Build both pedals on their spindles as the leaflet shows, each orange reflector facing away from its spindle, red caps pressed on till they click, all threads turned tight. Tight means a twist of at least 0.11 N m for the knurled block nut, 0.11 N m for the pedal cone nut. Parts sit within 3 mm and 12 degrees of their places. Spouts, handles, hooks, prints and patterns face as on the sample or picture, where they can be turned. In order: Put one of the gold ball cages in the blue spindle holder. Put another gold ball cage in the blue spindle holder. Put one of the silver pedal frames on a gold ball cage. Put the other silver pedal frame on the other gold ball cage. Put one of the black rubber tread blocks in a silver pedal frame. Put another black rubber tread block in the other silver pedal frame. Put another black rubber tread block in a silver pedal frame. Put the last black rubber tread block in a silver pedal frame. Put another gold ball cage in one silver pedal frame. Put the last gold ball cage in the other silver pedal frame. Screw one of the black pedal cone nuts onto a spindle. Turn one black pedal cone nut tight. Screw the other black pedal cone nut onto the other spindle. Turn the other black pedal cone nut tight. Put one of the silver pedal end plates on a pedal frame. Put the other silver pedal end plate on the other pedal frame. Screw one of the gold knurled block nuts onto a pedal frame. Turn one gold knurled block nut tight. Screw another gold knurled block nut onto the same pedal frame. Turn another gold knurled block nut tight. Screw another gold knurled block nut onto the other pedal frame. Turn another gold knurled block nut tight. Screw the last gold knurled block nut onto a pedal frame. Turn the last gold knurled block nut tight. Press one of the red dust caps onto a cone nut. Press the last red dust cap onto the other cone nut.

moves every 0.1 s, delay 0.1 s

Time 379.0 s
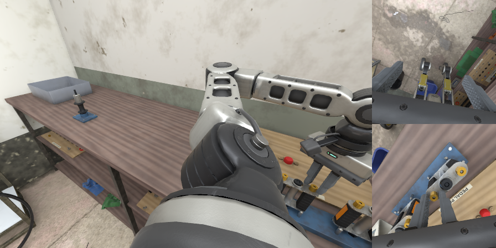C531 R581582310500600500442500582020e525527355 L393527229500600500527500596110e428484167 E426532

R500500500500446500500
R500500500500446500500
R500500500500446500500
R500500500500446500500
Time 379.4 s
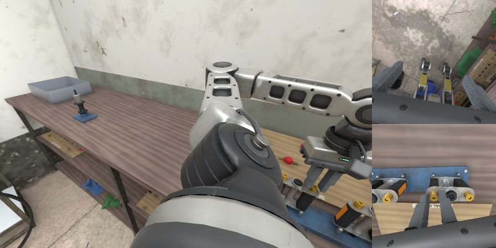C531 R581582310500600500401500513020e524527355 L393527229500600500527500596110e428484167 E426532

R500500500500446500500
R500500500500446500500
R500500500500446500500
R500500500500446500500
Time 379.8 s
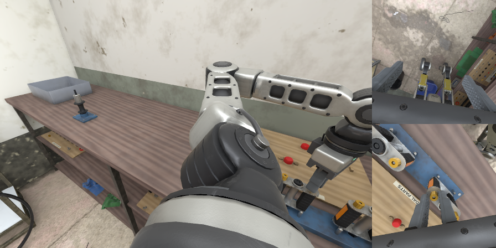C531 R580582310500600500423500436020e525527355 L393527229500600500527500596110e428484167 E426532

R500500500500446500500
R500500500500446500500
R500500500500446500500
R500500500500446500500
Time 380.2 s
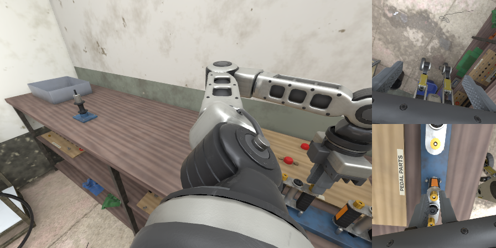C531 R580582310500600500485500401020e524527355 L393527229500600500527500596110e428484167 E426532

R500500500500446500500
R500500500500446500500
R500500500500446500500
R500500500500446500500
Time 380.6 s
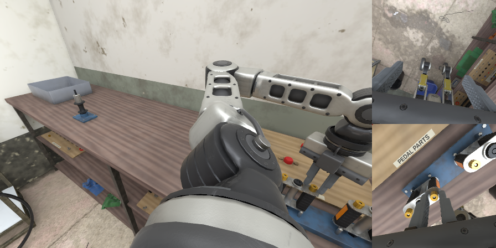C531 R580582310500600500570500429020e524526355 L393527229500600500527500596110e428484167 E426532

R500500500500446500500
R500500500500446500500
R500500500500446500500
R500500500500446501500
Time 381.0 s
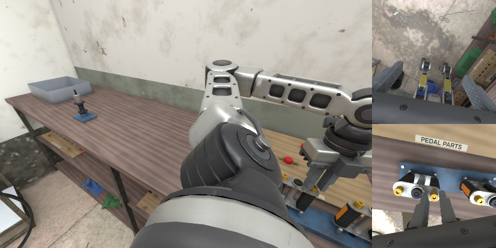C531 R580582310500600500600500493020e524526355 L393527229500600500527500596110e428484167 E426532

R500500500500450501500
R500500500500469500500
R500500500500489500500
hold
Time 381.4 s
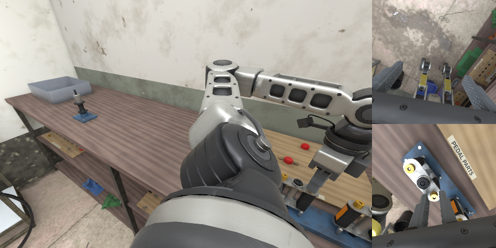C531 R580582310500600500582500558020e524526355 L393527229500600500527500596110e428484167 E426532

R500500500500500500489
hold
hold
hold
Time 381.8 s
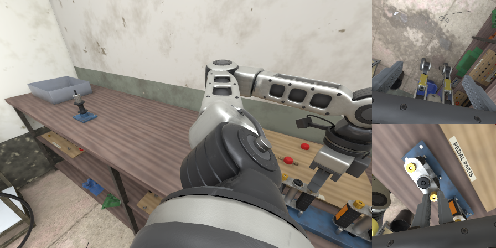C531 R580582310500600500581500558014e524526355 L393527229500600500527500596110e428484167 E426532

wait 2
R500500500500523500500
R500500500500546500500
R500500500500553500500
R500500500500553500500
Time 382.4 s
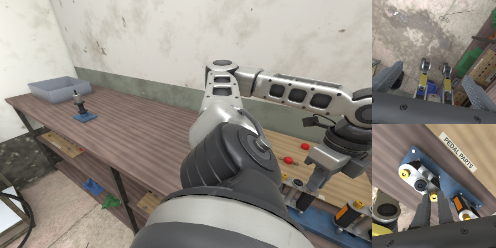C531 R580582310500600500596500527014e524526355 L393527229500600500527500596110e428484167 E426532

R500500500500553500500
R500500499500553500500
R500500499500553500500
R500500500499554500500
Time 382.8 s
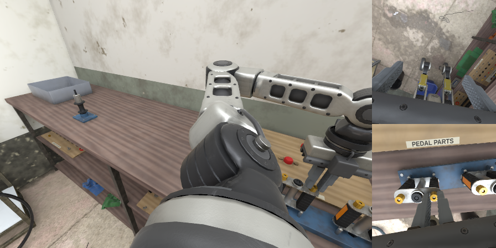C531 R581582310500600500581500441014e525527355 L393527229500600500527500596110e428484167 E426532

R500500500499554500500
R500500500500553499500
R500500500500553499500
R500500500499553500500
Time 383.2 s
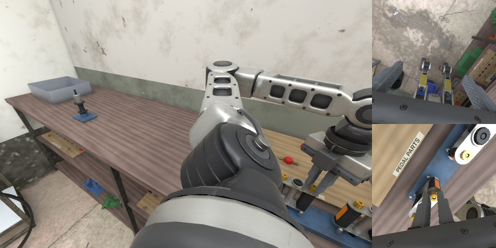C531 R581582310500600500522500402014e524527355 L393527229500600500527500596110e428484167 E426532

R500500500500553500500
R500500499500554500500
R500500499500554500500
R500500500500553500500
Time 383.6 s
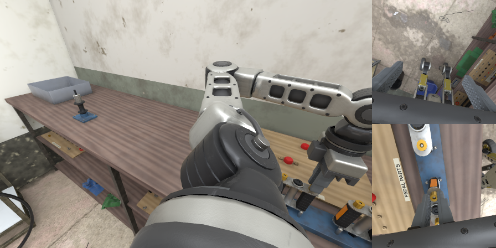C531 R581582310500600500444500417014e524527355 L393527229500600500527500596110e428484167 E426532

R500500500500553500500
R500500500500553500500
R500500500500553500500
R500500500500554500500
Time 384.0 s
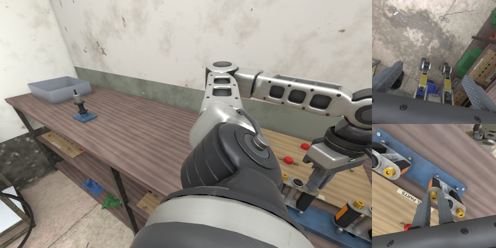C531 R581582310500600500400500493014e524527355 L393527229500600500527500596110e428484167 E426532

R500500500500554500500
R500500500500553500500
R500500500500553500500
R500500500500554500500
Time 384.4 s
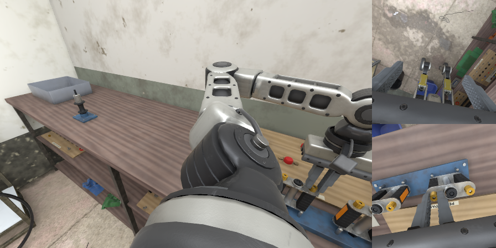C531 R581582310500600500426500568014e524527355 L393527229500600500527500596110e428484167 E426532

R500500500500554500500
R500500500500550500500
R500500500500532500500
hold
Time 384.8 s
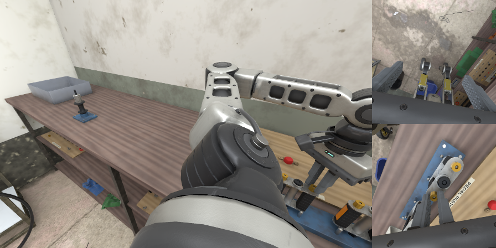C531 R580582310500600500492500600014e525527355 L393527229500600500527500596110e428484167 E426532

R500500500500502500500
hold
R500500500500502500500
R500500500500512500500
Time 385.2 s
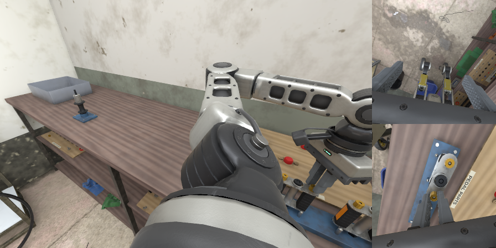C531 R581582310500600500497500600014e525527355 L393527229500600500527500596110e428484167 E426532

R500500500500522500500
R500500500500516500500
R500500500500506500500
hold
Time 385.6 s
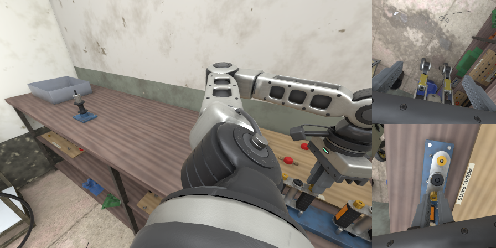C531 R580582310500600500517500598014e525528355 L393527229500600500527500596110e428484167 E426532

hold
R500500500500500500510
R500500500500500500506
hold
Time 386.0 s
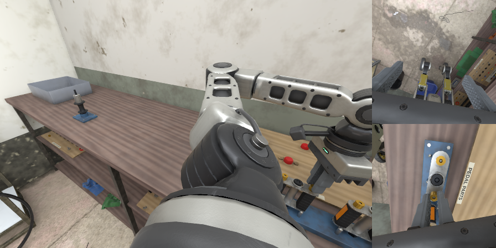C531 R581582310500600500518500598024e525528355 L393527229500600500527500596110e428484167 E426532

hold
hold
hold
R502490505500493500500
R505482511500485500504
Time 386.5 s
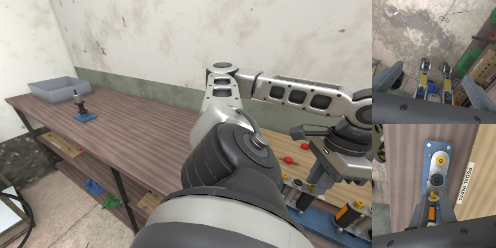C531 R581582310499600500517500599020e524527355 L393527229500600500527500596110e428484167 E426532

R508488516500478500500
R509499520500472500504
R510505523500469500500
R511507524500469500500
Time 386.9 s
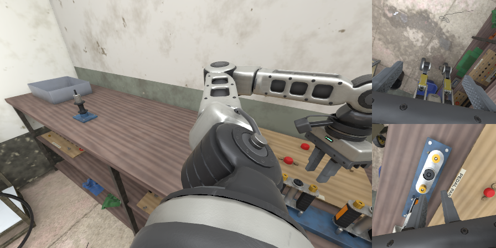C531 R584578318500600500480500598026e523526356 L394527229500600500527500596110e428484167 E426532

R510508523500469500500
R510509522500469500505
R511510523501469500500
R511511523501469500500
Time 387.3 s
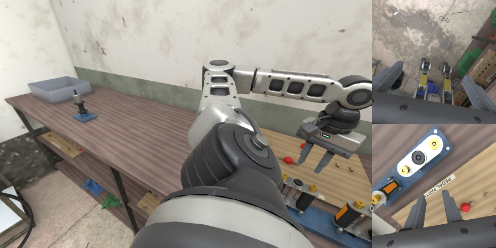C531 R588581327500600499442501581031e522526356 L393527229500600500527500596110e428484167 E426532

R511510522500469500500
R510510522500469500504
R510511523500469500500
R510511523500469500503
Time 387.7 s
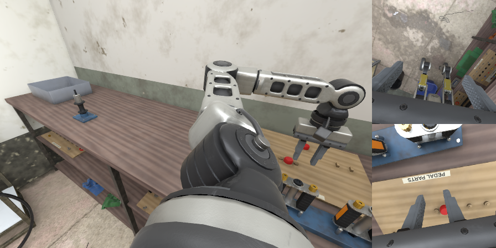C531 R594587338499600499408500540035e524527355 L393527229500600500527500596110e428484167 E426532

R510511522501469499500
R510512522501469500500
R510512523500469500500
R511513523500469500504
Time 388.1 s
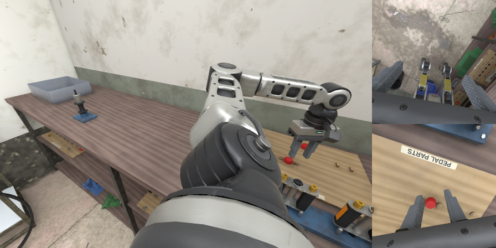C531 R597591347499600500400499498038e527528355 L393527229500600500527500596110e428484167 E426532

R511515522501469500500
R510516521501470500500
R507516517500477499500
R505515511500485499500
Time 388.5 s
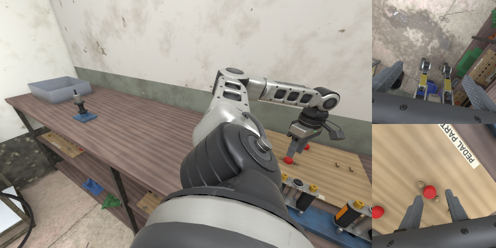C531 R602597357499600500412499453042e531531354 L393527229500600500527500596110e428484167 E426532

R503509506501492500500
hold
R500500500
hold
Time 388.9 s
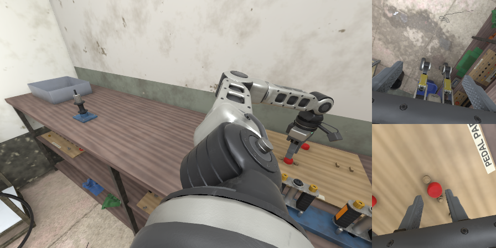C531 R604602360500600500420500440042e533533354 L393527229500600500527500596110e428484167 E426532

R499501500
R499510499
R499519498
R499519499
R500514500
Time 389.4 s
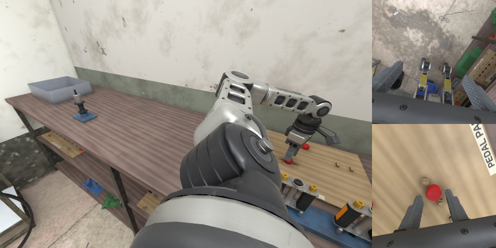C531 R603606360500600500420500440042e534533354 L393527229500600500527500596110e428484167 E426532

R500507500
hold
R500500500
R500500500500500500484
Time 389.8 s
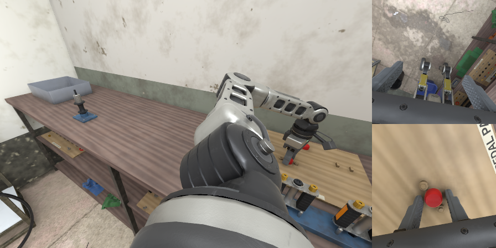C531 R603610360500600500420500440042e534534353 L393527229500600500527500596110e428484167 E426532

hold
hold
hold
hold
R500500500500500500493
R500500500500500500504
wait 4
R499484497500499500500
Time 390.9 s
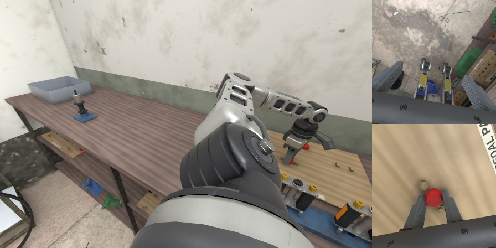C531 R603610360500600500420500440030e534534353 L393527229500600500527500596110e428484167 E426532

R496468493500498500500
R488463483500496500500
R481466472500493500500
R478469465499491500500
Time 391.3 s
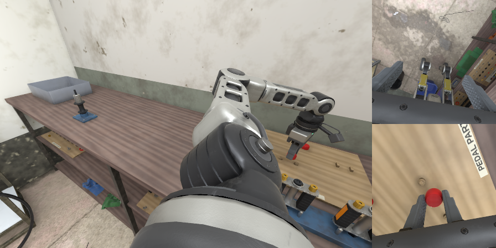C531 R599597354500600500423500436030e527528355 L393527229500600500527500596110e428484167 E426532

R476473462499491500500
R475475461499491501500
R474476461499490501500
R474477461500490501500
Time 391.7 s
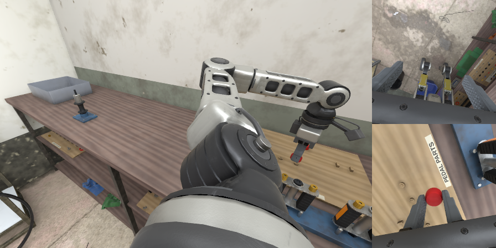C531 R590586340500600500431500428030e520524356 L393527229500600500527500596110e428484167 E426532

R475478461500491500500
R477481463499491500500
R478486466499491501500
R482494472499493501500
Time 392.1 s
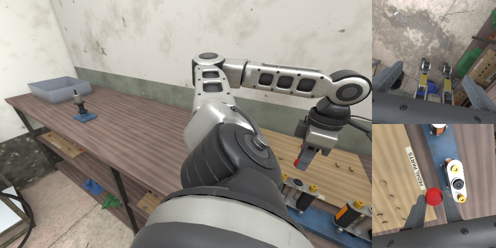C531 R579577323501600500442501419030e515522356 L393527229500600500527500596110e428484167 E426532

R487501480499495500500
R494503489
hold
hold
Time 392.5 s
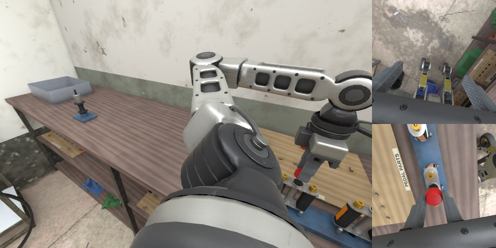C531 R573576314500600500449500414030e514521355 L393527229500600500527500596110e428484167 E426532

hold
R501507500
R502513500501500501500
R502513500
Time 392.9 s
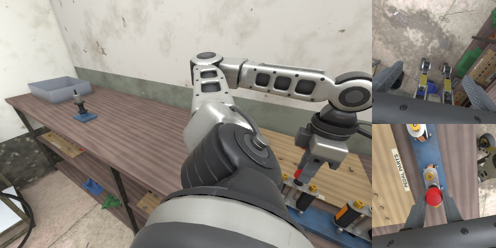C531 R574577314500600500449500414030e514521355 L393527229500600500527500596110e428484167 E426532

R501509500500501500500
R500506500500505499500
R499504500500510499500
R500502500500514500500
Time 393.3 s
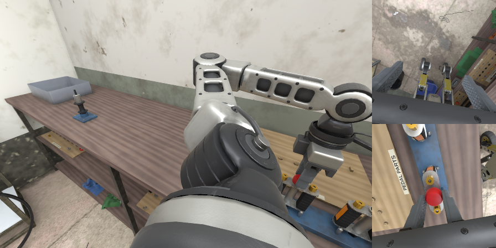C531 R574582314500600500444500417030e515522355 L393527229500600500527500596110e428484167 E426532

R500503500500516501500
R500504500500516500500
R500504500499514500500
R500501500499509500500
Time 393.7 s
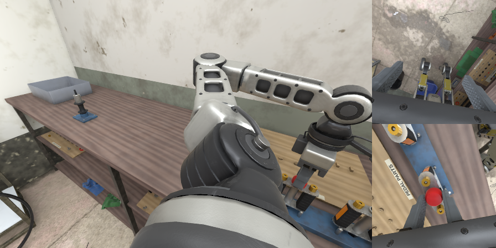C531 R574583314500600500426500432030e515522356 L394527229500600500527500596110e428484167 E426532

R500500500500503500500
hold
hold
R500502500
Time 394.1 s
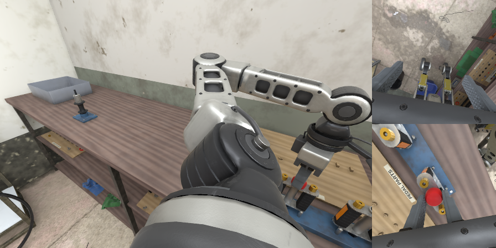C531 R574583314500600500423500436030e515522356 L393527229500600500527500596110e428484167 E426532

R500504500
R500505500
R500506500
hold
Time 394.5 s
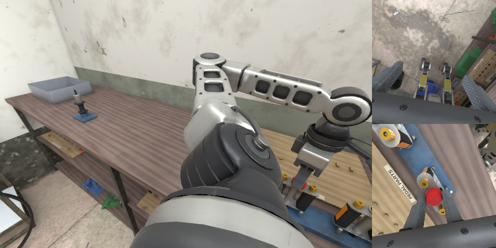C531 R574583314500600500423500436030e515522356 L393527229500600500527500596110e428484167 E426532

hold
R500507500
R500508500
hold
hold
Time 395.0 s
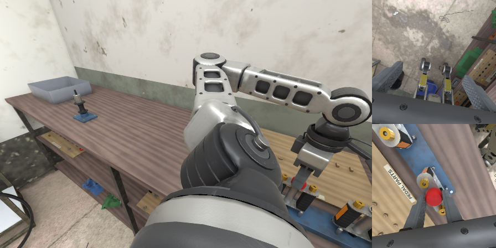C531 R574583314501600500423501436030e515522356 L393527229500600500527500596110e428484167 E426532

hold
R500504500
R500501500
R500499500
R500498500
